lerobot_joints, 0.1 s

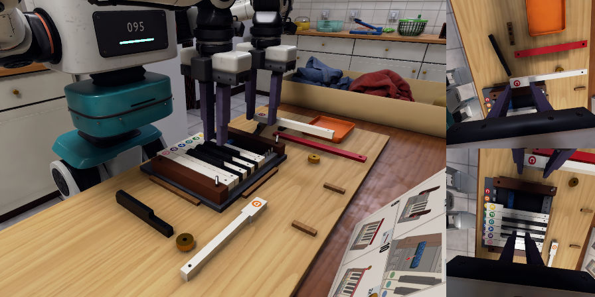R joints 111 21 -101 95 -70 85 -18, 440 -53 907, -1 1 -100, 100 -1 -1, 22. L joints 105 31 -94 100 103 -91 -22, 447 112 900, 0 0 -100, 100 -1 0, 49. Torso joints 256. Base. Camera 767 -443 1145, -55 70 -46, 79 62 0
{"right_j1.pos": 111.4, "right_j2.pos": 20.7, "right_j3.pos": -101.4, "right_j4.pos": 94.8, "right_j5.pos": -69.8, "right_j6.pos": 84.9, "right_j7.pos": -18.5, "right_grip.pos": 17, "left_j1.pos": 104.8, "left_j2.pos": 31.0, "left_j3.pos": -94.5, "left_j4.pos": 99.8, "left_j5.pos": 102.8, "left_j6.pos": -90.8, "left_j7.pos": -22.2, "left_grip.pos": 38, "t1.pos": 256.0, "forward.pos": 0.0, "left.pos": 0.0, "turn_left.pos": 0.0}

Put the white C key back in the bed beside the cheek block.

{"right_j1.pos": 110.3, "right_j2.pos": 23.9, "right_j3.pos": -102.1, "right_j4.pos": 88.2, "right_j5.pos": -71.2, "right_j6.pos": 87.2, "right_j7.pos": -27.8, "right_grip.pos": 17, "left_j1.pos": 106.6, "left_j2.pos": 28.1, "left_j3.pos": -92.0, "left_j4.pos": 105.5, "left_j5.pos": 105.8, "left_j6.pos": -91.9, "left_j7.pos": -13.1, "left_grip.pos": 34, "t1.pos": 256.0, "forward.pos": 0.0, "left.pos": 0.0, "turn_left.pos": 0.0}
